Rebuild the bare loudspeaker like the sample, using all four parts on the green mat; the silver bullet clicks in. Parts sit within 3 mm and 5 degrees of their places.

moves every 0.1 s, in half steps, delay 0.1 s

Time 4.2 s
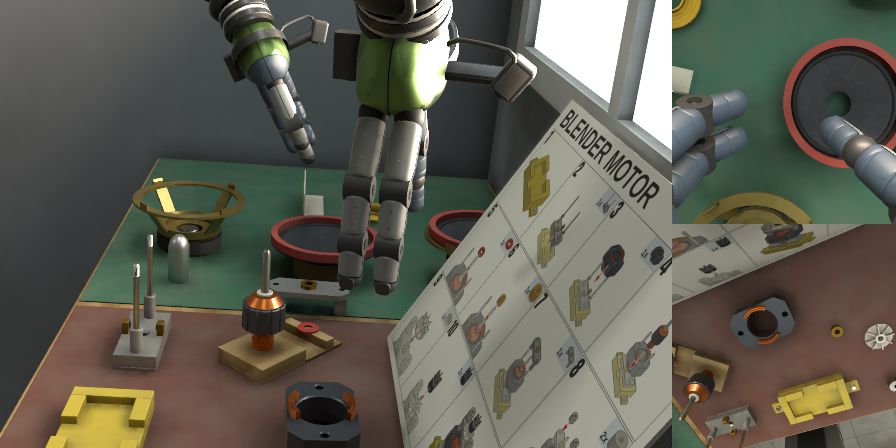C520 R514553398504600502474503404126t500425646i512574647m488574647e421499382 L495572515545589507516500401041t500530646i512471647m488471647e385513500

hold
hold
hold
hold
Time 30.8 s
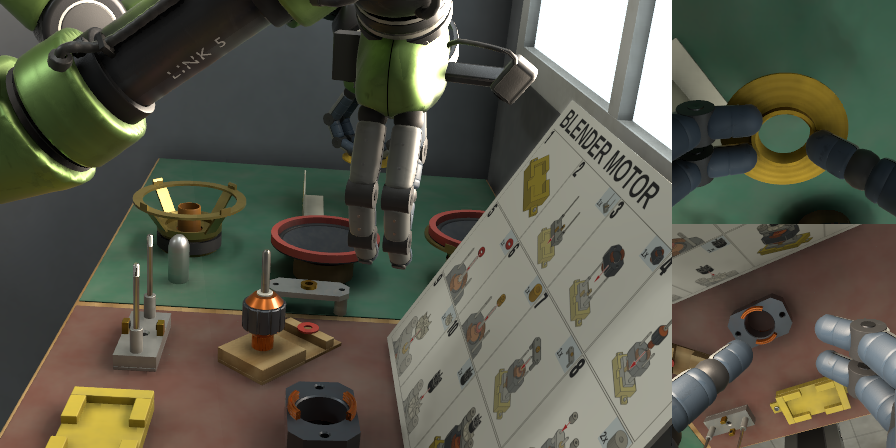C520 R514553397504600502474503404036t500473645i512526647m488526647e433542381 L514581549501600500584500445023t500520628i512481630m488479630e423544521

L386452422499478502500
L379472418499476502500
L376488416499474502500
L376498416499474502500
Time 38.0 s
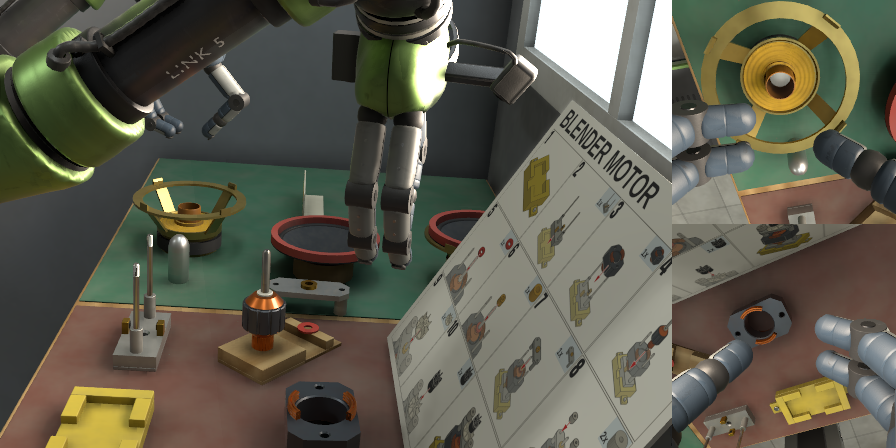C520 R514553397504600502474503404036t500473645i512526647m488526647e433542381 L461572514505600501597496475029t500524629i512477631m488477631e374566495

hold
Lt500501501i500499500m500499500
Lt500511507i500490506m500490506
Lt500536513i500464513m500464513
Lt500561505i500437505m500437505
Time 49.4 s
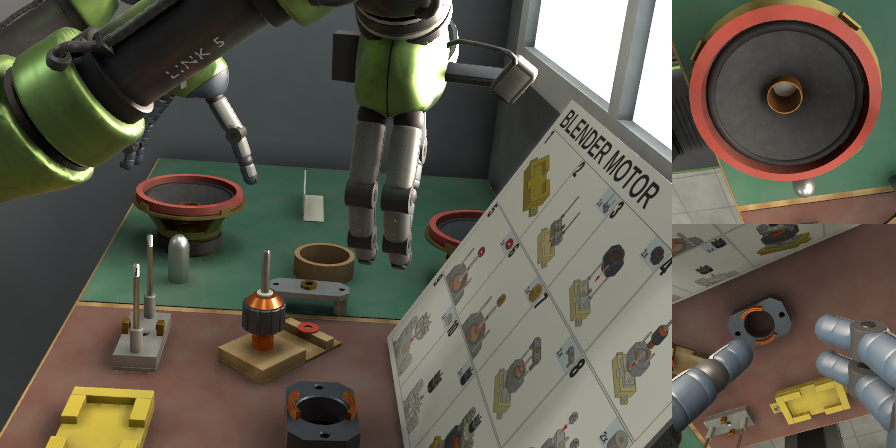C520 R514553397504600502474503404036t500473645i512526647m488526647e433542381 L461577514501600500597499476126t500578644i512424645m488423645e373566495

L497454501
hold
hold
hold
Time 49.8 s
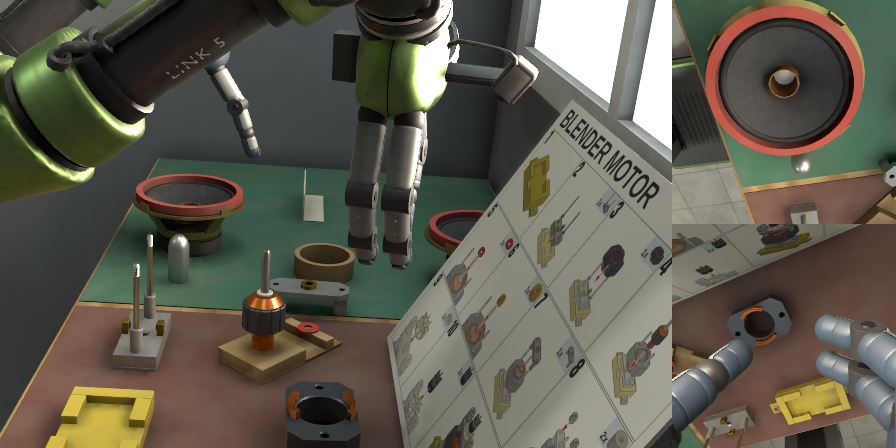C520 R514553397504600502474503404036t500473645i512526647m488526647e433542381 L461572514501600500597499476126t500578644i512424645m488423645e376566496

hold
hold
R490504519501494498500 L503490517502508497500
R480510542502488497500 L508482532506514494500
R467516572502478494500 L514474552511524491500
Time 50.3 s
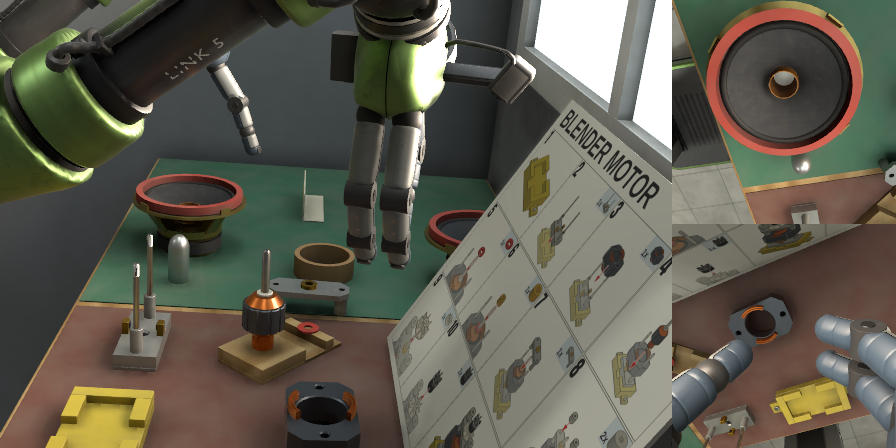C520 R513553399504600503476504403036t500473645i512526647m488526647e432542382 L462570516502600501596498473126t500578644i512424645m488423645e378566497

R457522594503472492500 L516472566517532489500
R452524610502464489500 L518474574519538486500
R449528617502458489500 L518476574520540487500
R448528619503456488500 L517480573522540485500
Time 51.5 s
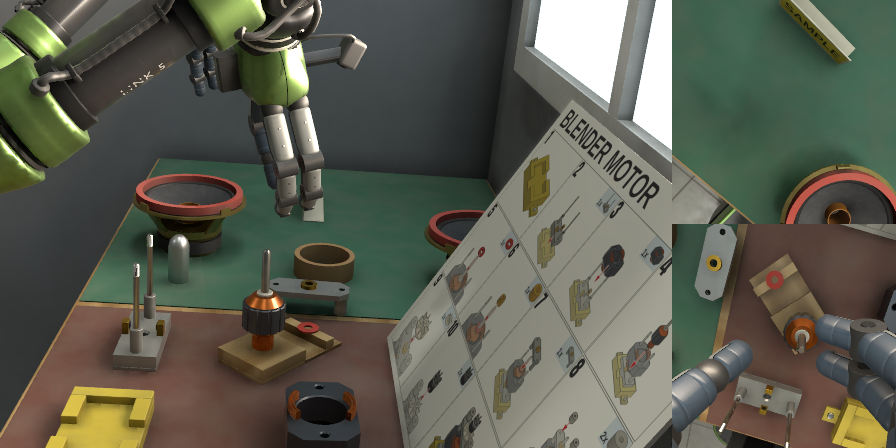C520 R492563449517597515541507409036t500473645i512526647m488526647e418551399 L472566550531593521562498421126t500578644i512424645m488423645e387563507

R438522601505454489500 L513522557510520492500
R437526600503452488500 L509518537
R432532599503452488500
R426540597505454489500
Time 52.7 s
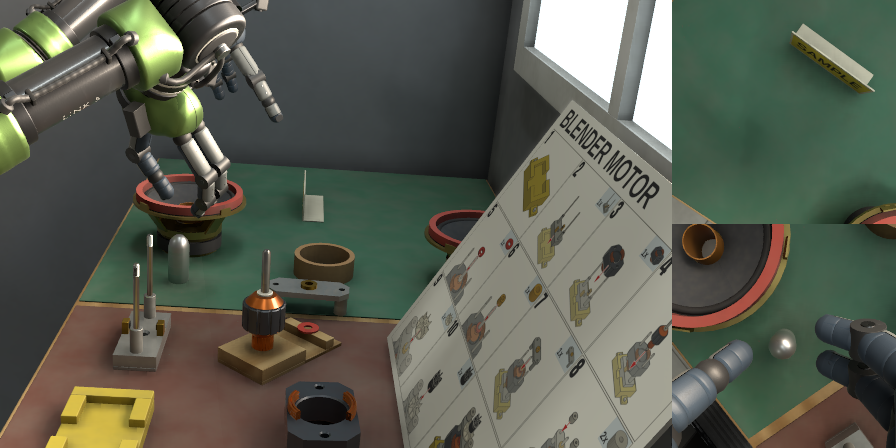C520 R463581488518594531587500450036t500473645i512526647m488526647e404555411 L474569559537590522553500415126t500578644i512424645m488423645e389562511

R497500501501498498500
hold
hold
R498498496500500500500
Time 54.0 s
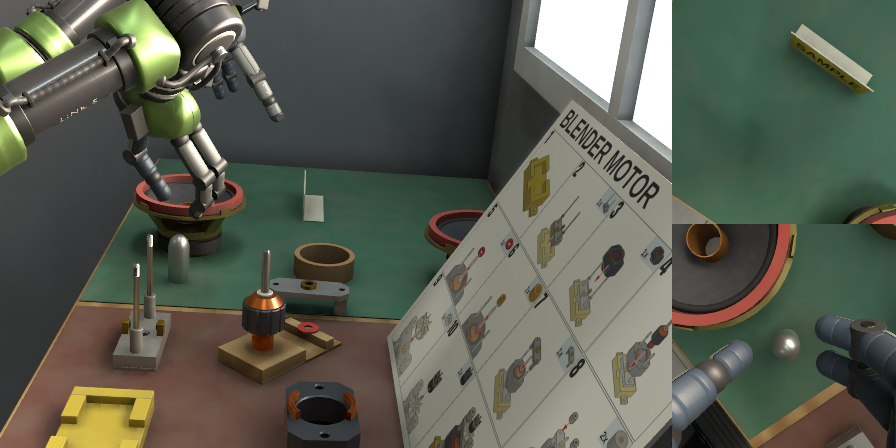C520 R463581488518593531587500451036t500473645i512526647m488526647e404555411 L475569559537590522553500415126t500578644i512424645m488423645e389562512

R491560492
R493558493
R496552495
R498544496
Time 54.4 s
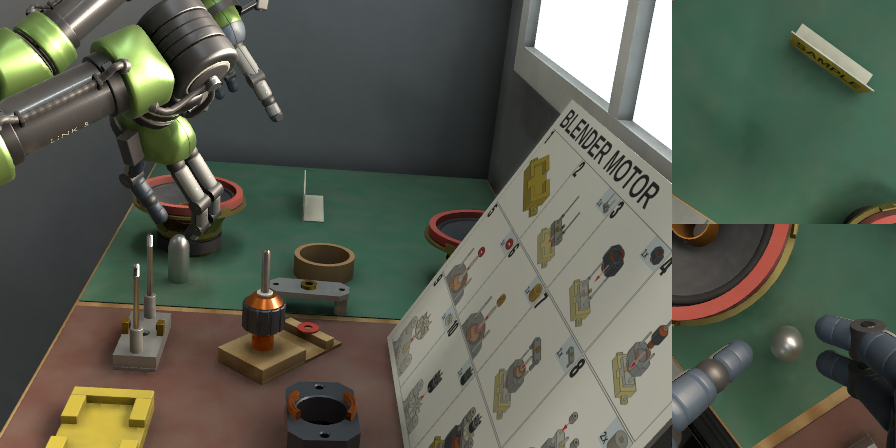C520 R462590487518593531587500451036t500473645i512526647m488526647e401557409 L474569559537590522553500415126t500578644i512424645m488423645e389562511

R498530496
hold
hold
R498500499
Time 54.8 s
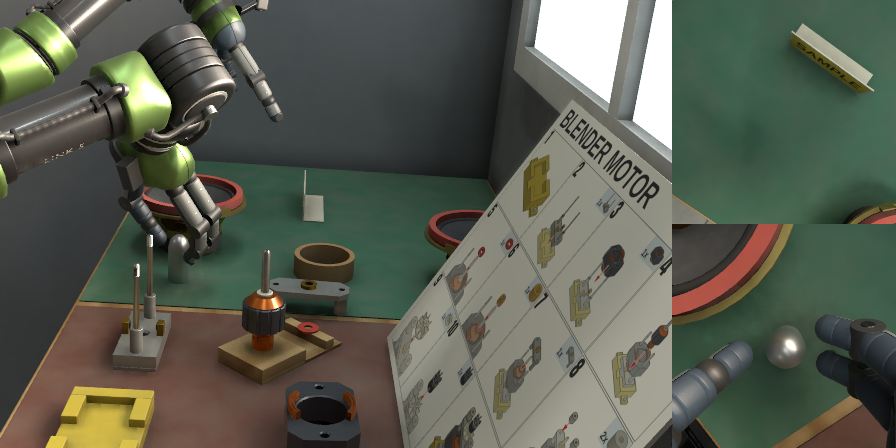C520 R462595487518593531587500451036t500473645i512526647m488526647e401557408 L474569559537590522553500415126t500578644i512424645m488423645e389562511

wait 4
R498498499
R497498501
hold
hold
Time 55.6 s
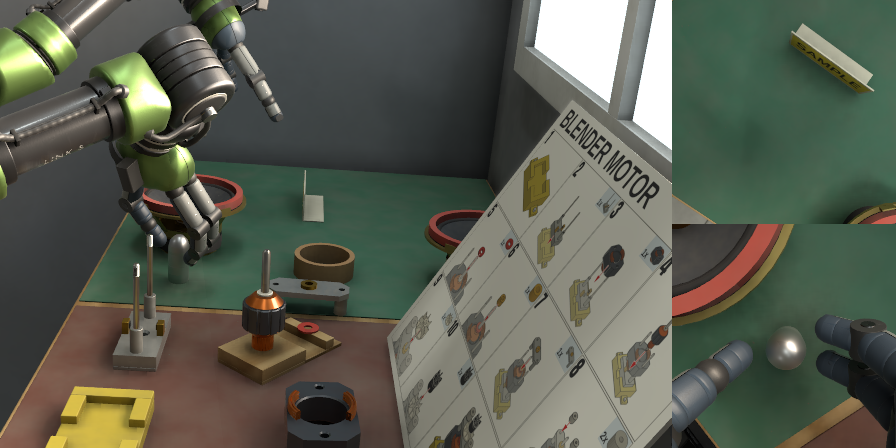C520 R462595487518593531587500451036t500473645i512526647m488526647e401557408 L474569559537590522553500415126t500578644i512424645m488423645e389562511

hold
Rt500503501i500495500m500495500
Rt500504501
Rt500505500i500495500m500495500
Rt500506500i500495500m500495500
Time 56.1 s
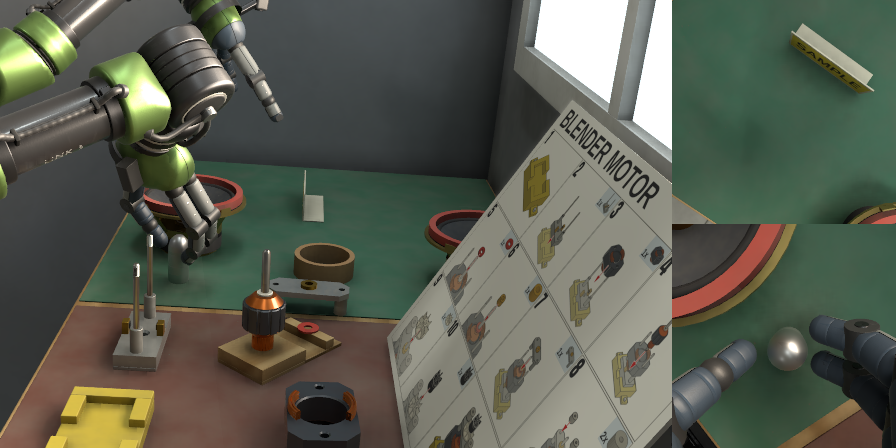C520 R462595487518593531587500451028t500476646i512522647m488522647e401557408 L474569559537590522553500415126t500578644i512424645m488423645e389562511

Rt500506500i500495500m500495500
Rt500505500i500495500m500495500
Rt500506500i500495500m500495500
Rt500503500i500495500m500494500
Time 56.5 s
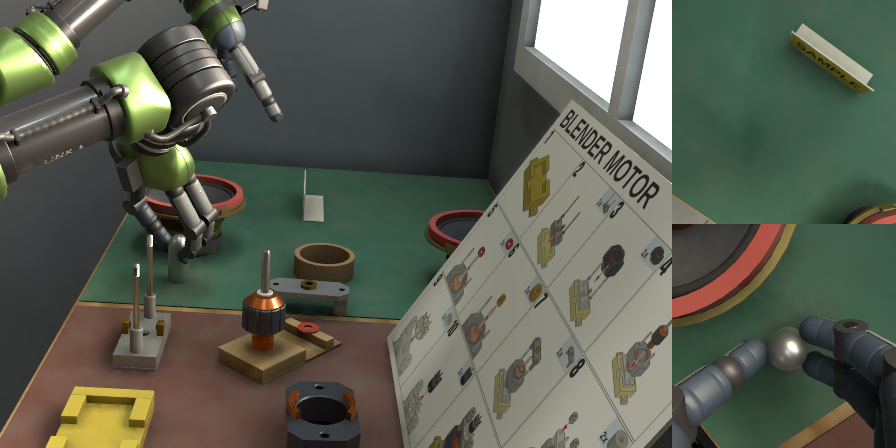C520 R462595487518593531587500451018t500482646i512517647m488517647e401557408 L474569559537590522553500415126t500578644i512424645m488423645e389562511

Rt500502499i500499499m500498499
Rt500507497i500495498m500495498
Rt500512494i500492496m500491496
Rt500515494i500489496m500488496
R498496499
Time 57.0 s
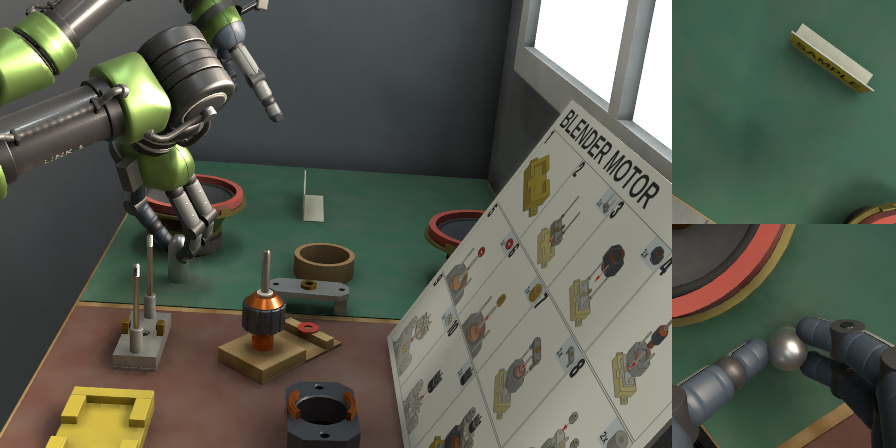C520 R462595487518593531587500451015t500484645i512515647m488516647e401557408 L474569559537590522553500415126t500578644i512424645m488423645e389562511

R498478499t500513495m500488495
R500454500
R502424501500504500500i500489496
R506400506500506500500
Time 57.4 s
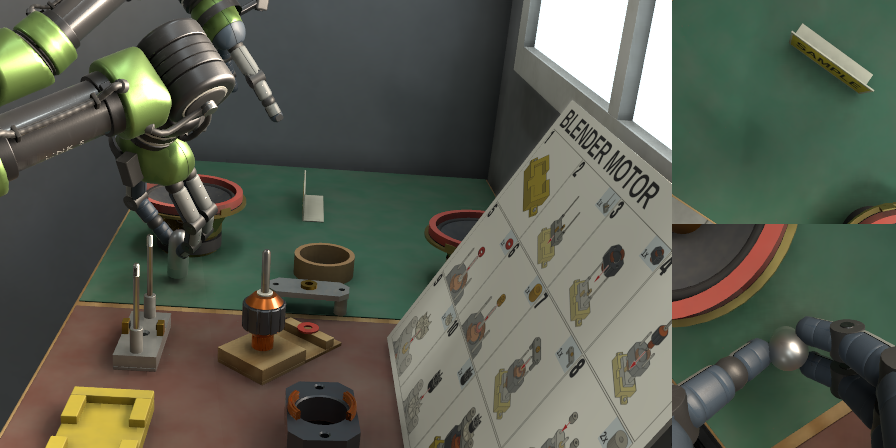C520 R462592488518593531587500451014t500485645i512515646m488516647e401557408 L474569559537590522553500415126t500578644i512424645m488423645e389562511

R516388520500510500500
R525388538500510500500
R530416568500512500500
R526450591500512500500
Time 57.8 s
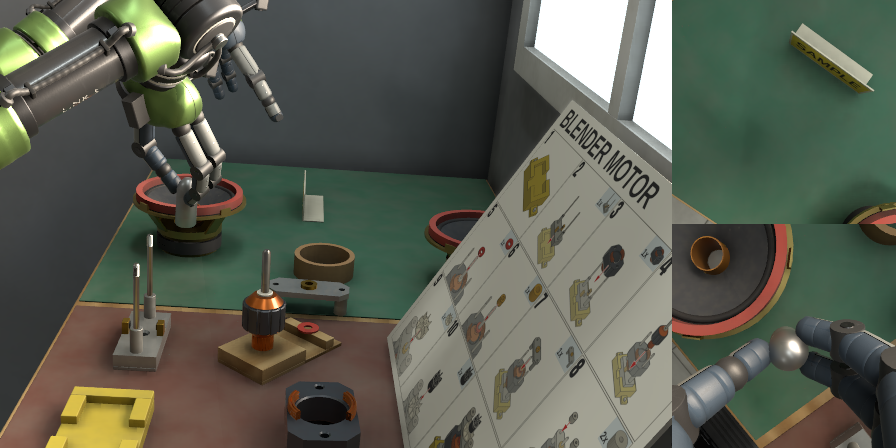C520 R464576490519593530585500447014t500485645i512515646m488516647e406554413 L474569559537590522553500415126t500578644i512424645m488423645e389562511

R498480602500512500500
R468496596501512498500
R454506580
R460514560501506498500
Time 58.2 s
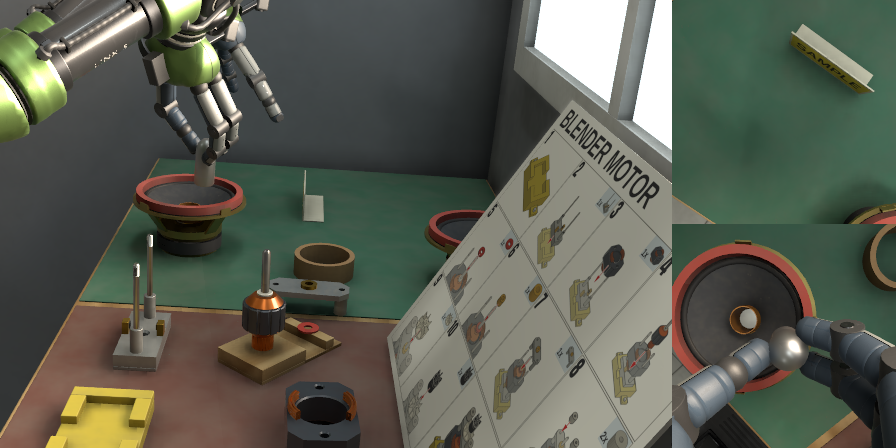C520 R466571505521594529581500442014t500485645i512515646m488516647e410548422 L474569559537590522553500415126t500578644i512424645m488423645e389562511

R476512537
R488508518 L499498497
R494502506
hold
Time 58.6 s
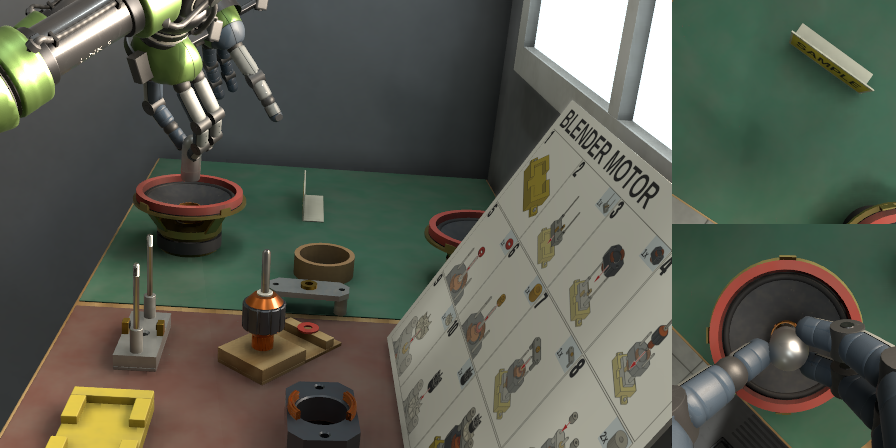C520 R461573513522593528580499440014t500485645i512515646m488516647e408547426 L474569559537590522553500415126t500578644i512424645m488423645e389562511

hold
hold
R496510499498500496500
R494524501493500493500
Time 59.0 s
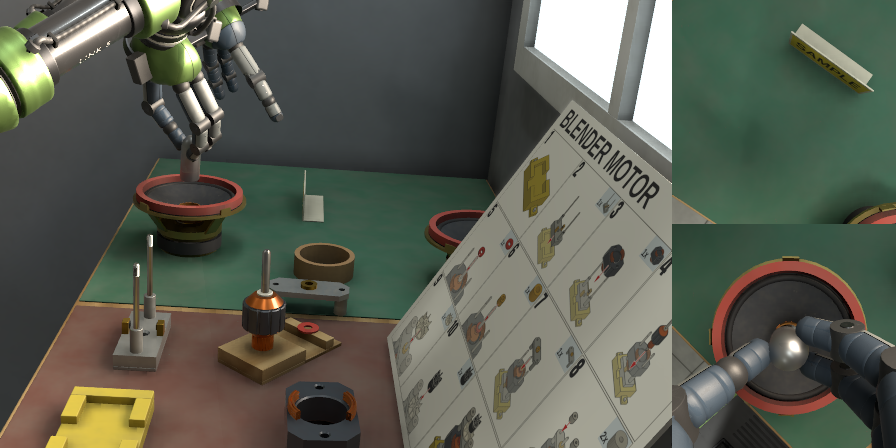C520 R461573513522593528580500440014t500485645i512515646m488516647e407547426 L474569559537590522553500415126t500578644i512424645m488423645e389562511

R493536500491500492500
R496540499493500493500
R497530498
hold
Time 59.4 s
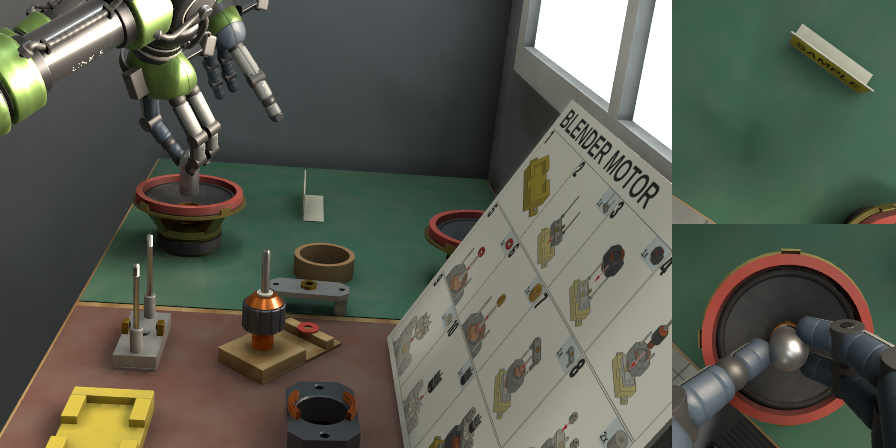C520 R460579514526594524580494440014t500485645i512515646m488516647e406548426 L474569559537590522553500415126t500578644i512424645m488423645e389562511

hold
R497500498
hold
hold
R497502498497500498500
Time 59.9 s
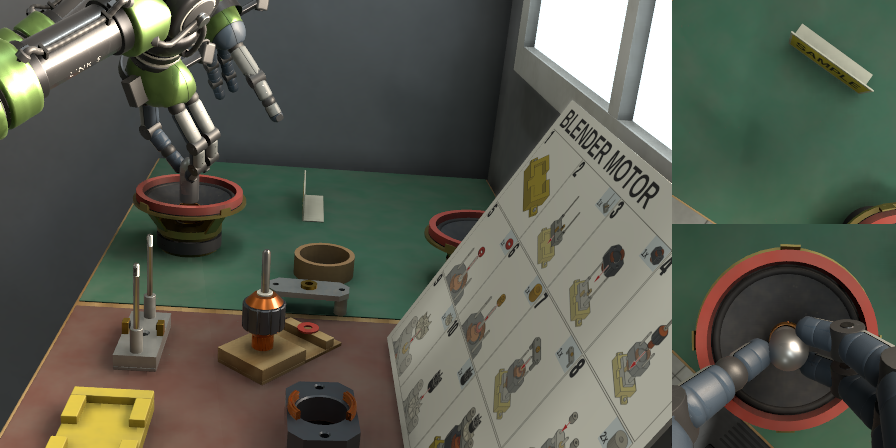C520 R460580514526594524580493440014t500485645i512515646m488516647e405548426 L474569559537590522553500415126t500578644i512424645m488423645e389562511

R498506496t500512496
R499510497497500498500
R499510497
R498512499498500499500
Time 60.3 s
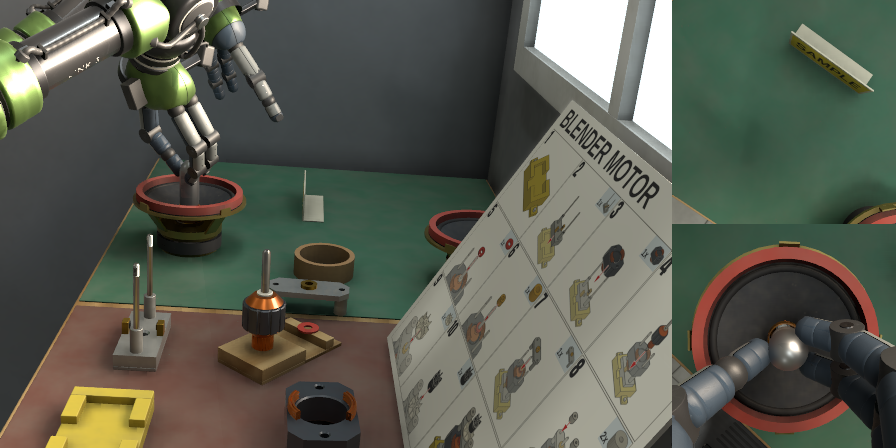C520 R460581514527594523579492440014t500484645i512515646m488516647e405548426 L474569559537590522553500415126t500578644i512424645m488423645e389562511

R498510499
R497508498
hold
hold
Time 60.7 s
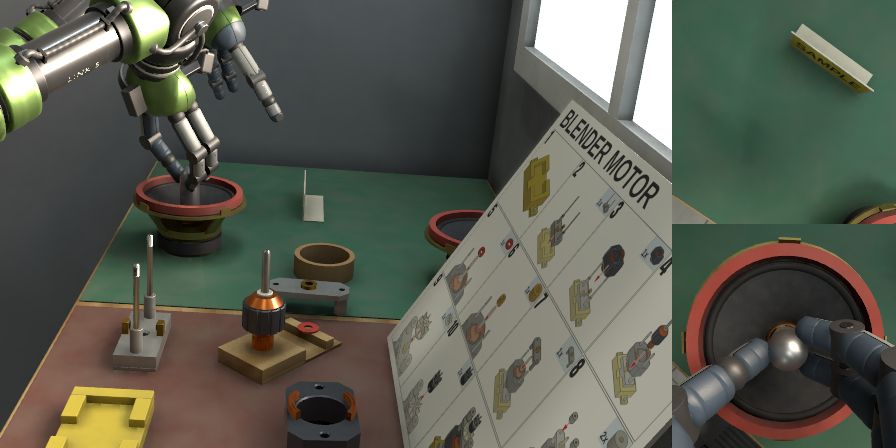C520 R460583514527594522579491440014t500484645i512515646m488516647e405548426 L474569559537590522553500415126t500578644i512424645m488423645e389562511

R498498499
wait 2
R498506499t500522490i500481492m500481492
R498516499t500533480i500472485m500471485
R498526496t500535478i500470484m500469483
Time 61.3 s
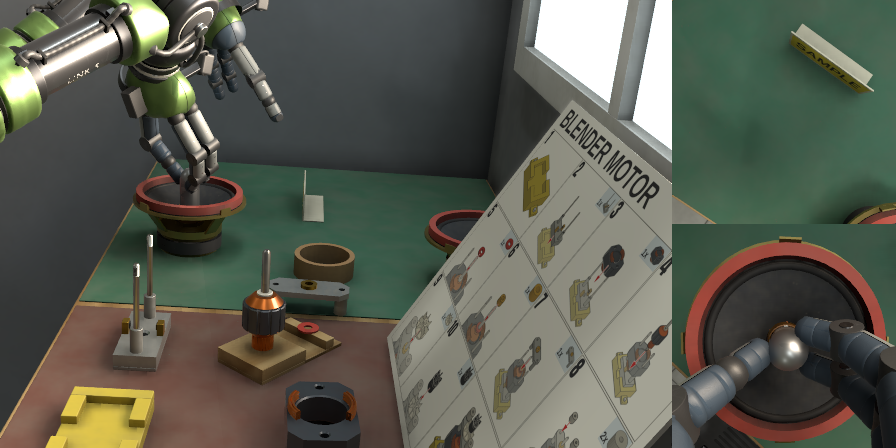C520 R460584514527594522579491440013t500485645i512515646m488515646e405548426 L474569559537590522553500415126t500578644i512424645m488423645e389562511

R498528496
R498522496m500469483
R498514499
R498512499i500469483
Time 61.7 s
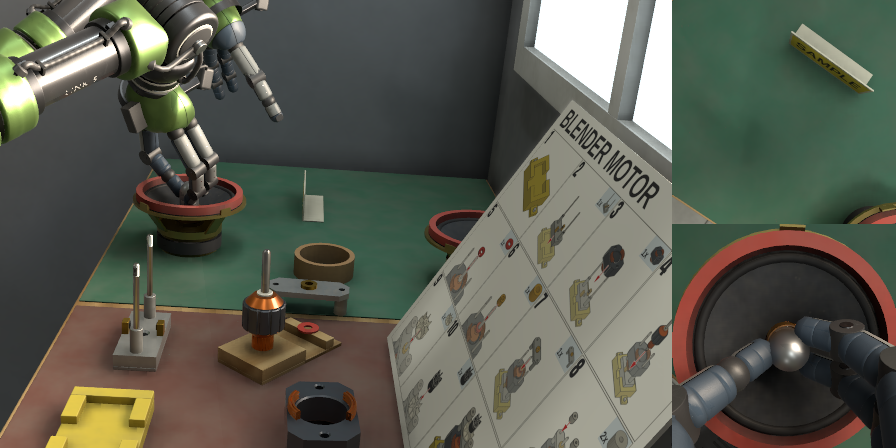C520 R460588513527594522579491440012t500486644i512515646m488515646e404549425 L474569559537590522553500415126t500578644i512424645m488423645e389562511

R498514499
R500516500
R500522500
R500526500
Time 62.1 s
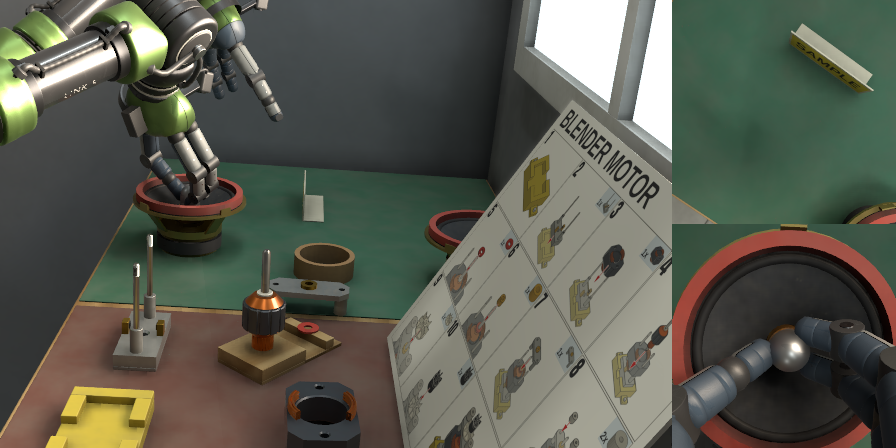C520 R461589514528593522579491440012t500486644i512515646m488515646e404549425 L474569559537590523553500415126t500578644i512424645m488423645e389562511

R500528500
R501528498t500534478i500470485m500470485
hold
R499520497
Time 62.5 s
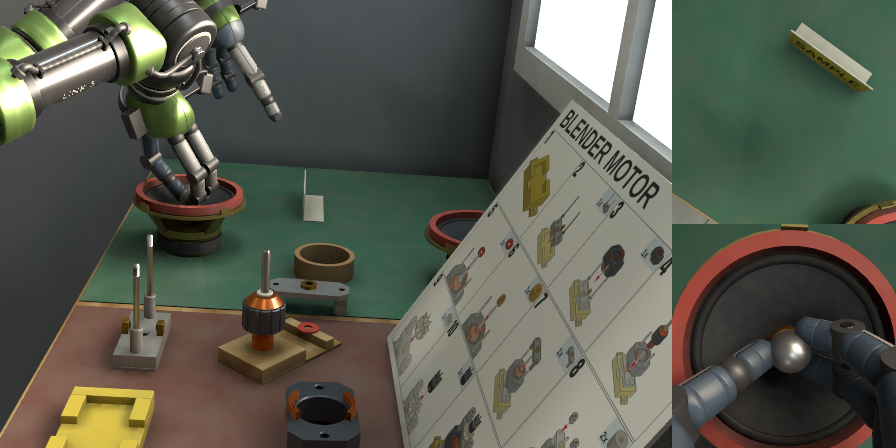C520 R461589514528593523579491440011t500487643i512515646m488516646e405548425 L474569559537590523553500415126t500578644i512424645m488423645e389562511

R498512496
R496504495
R496498495
R496498495
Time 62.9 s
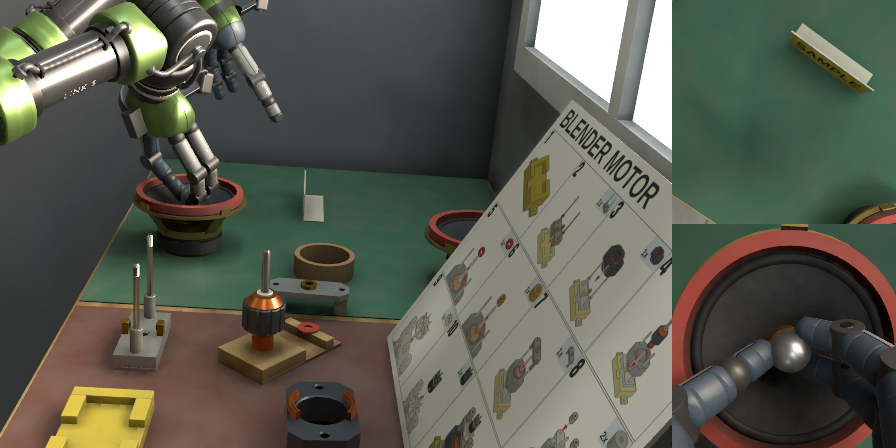C520 R461589514528593522579491440011t500487643i512515646m488516646e405549425 L474569559537590522553500415126t500578644i512424645m488423645e389562512

R496498495
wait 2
R497498498t500532480i500472486m500471486
R497498498500500500500t500527485i500476489m500475489
R497496498t500522489i500480492m500480492
R497492498t500517493i500485494m500484494
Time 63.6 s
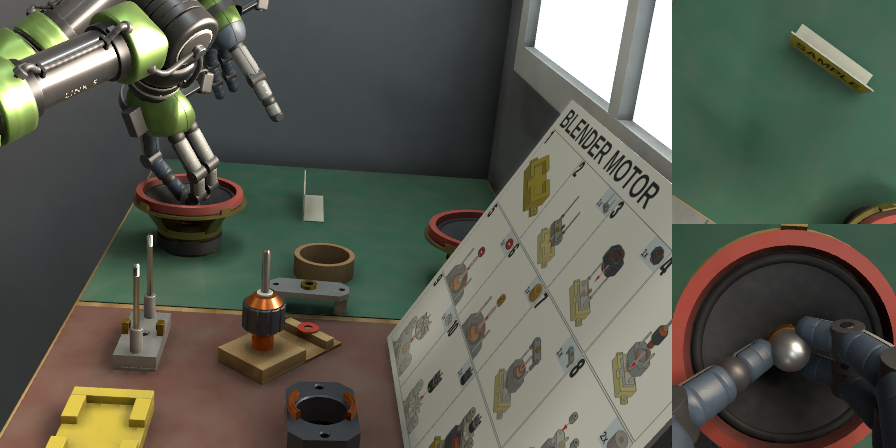C520 R460589514528594522579491440012t500486644i512515647m488516646e404549425 L474569559537590522553500415126t500578644i512424645m488423645e389562511

R498490499t500511496i500489496m500489496
R498486499t500507498i500493498m500492498
Rt500506498i500494498m500494498
Rt500505498i500495498m500495498
Rt500505498
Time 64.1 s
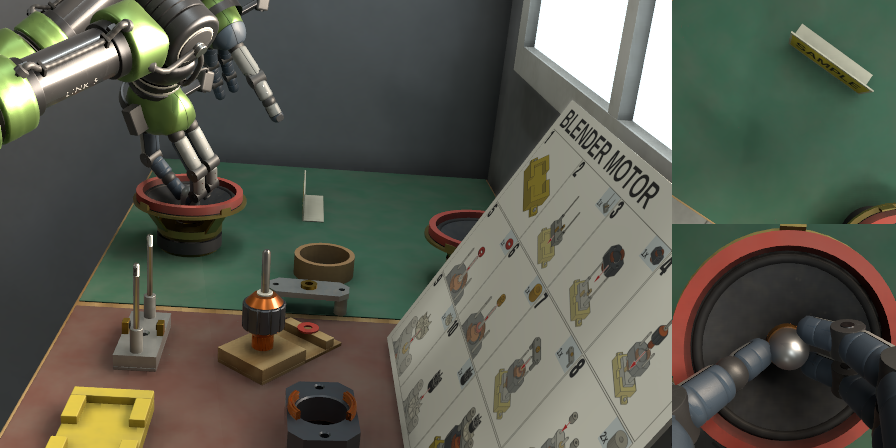C520 R460588514527594521579491440014t500485645i512516647m488516647e404549425 L475569559537590522553500415126t500578644i512424645m488423645e389562511

Rt500504499i500496499m500496499
Rt500503499i500497499
Ri500498500
Rt500502500i500499500m500497499
Rt500501500m500499500
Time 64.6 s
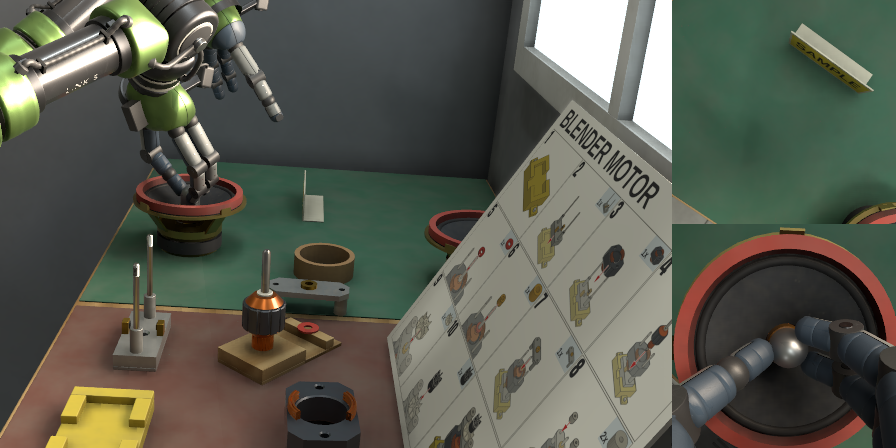C520 R460587514527594522579491440016t500484645i512516647m488518647e405548425 L474569559537590522553500415126t500578644i512424645m488423645e389562511

Rt500499500i500501500m500501500
Rt500498500i500502500m500502500
Rt500496500i500503500m500503500
Rt500495500i500505500m500504500
Rt500494500i500506499m500506499
Rt500495500m500503499
Ri500503500
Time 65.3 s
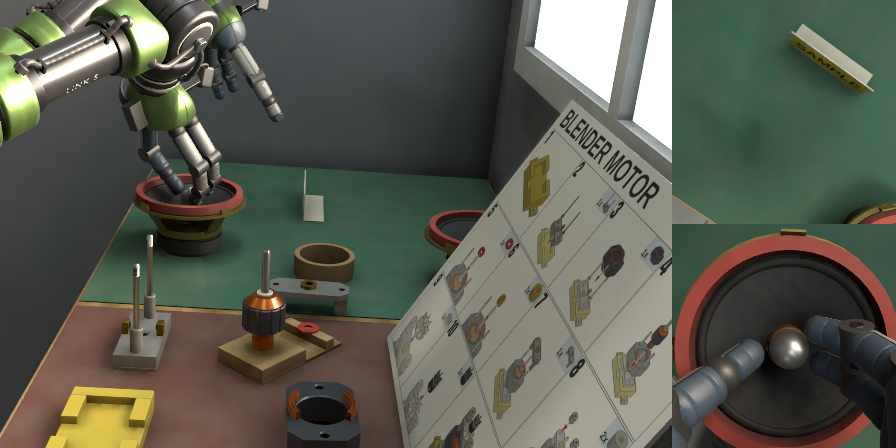C520 R460587514527594522579491440027t500478645i512522646m488523646e405548426 L474569559537590522553500415126t500578644i512424645m488423645e389562511

hold
R497496498
R497482498
R497464498
R498432499
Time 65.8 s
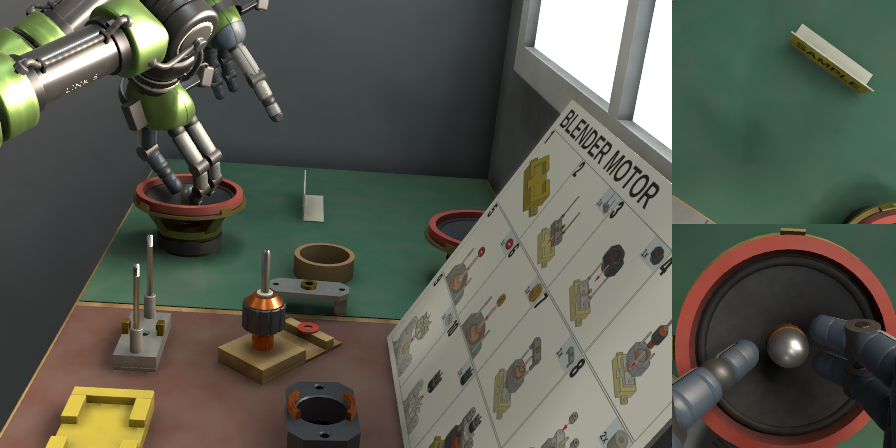C520 R460587514527594522579491440030t500476645i512523647m488523646e405549426 L474569559537590522553500415126t500578644i512424645m488423645e389562511

R500408493t500495500i500504500m500504500
R510414459t500486500i500513500m500513500
R524434420t500479500i500520500m500520500
R535460384500504500500t500480500i500520500m500520500
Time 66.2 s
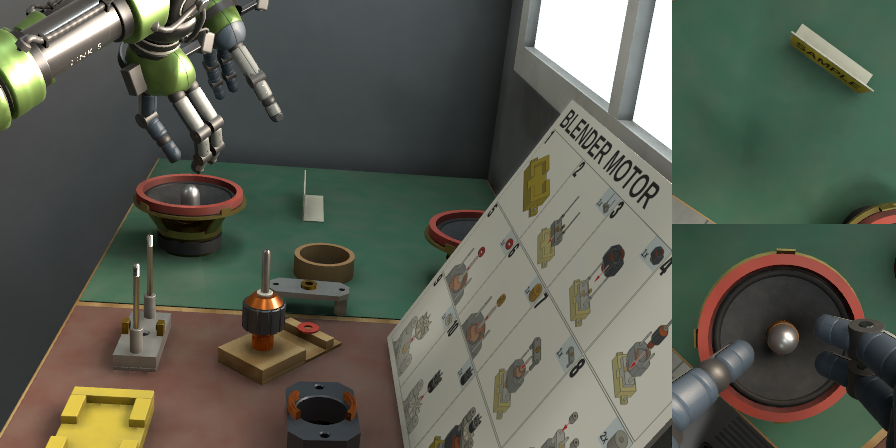C520 R461574511528594522579491440046t500468645i512531647m488531647e406548425 L474569559537590522553500415126t500578644i512424645m488423645e389562511

R543478366500510500500m500514500
R544488357503518499500
R544494357503524499500
R542494356504528501500
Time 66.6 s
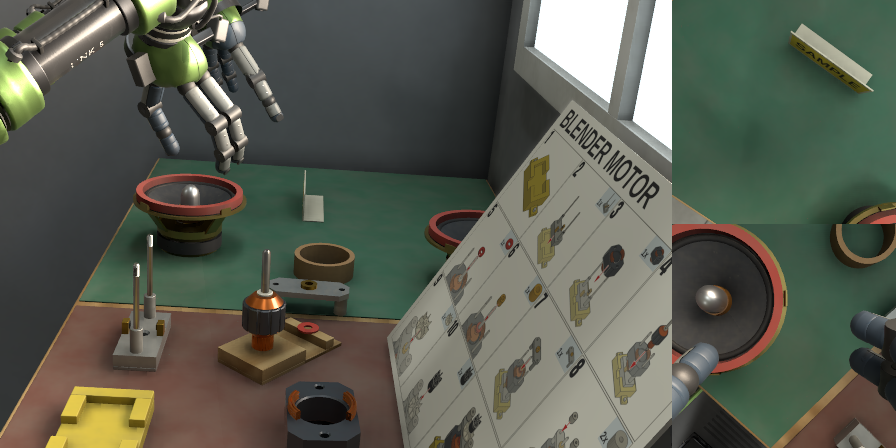C520 R467570494528593522577491437078t500452645i512546647m488547647e407552417 L474569559537590522553500415126t500578644i512424645m488423645e389562511

R544496357504532501500i500501500
R544496357506534499500
R545498355506536499500
R544498354506538499500
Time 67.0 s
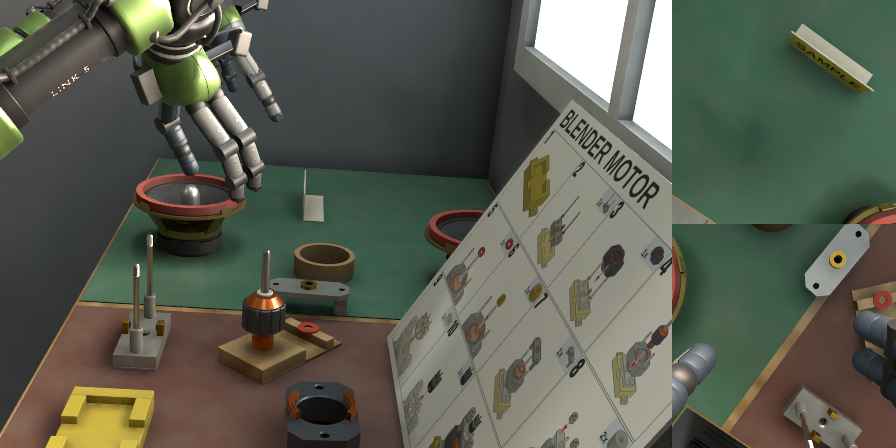C520 R475569471532593520566493425079t500451645i512547647m488548647e404557405 L474569559537590522553500415126t500578644i512424645m488423645e389562511

R542498356504538501500
R542498356504538501500
R544496357504538501500
R545498355504536498500
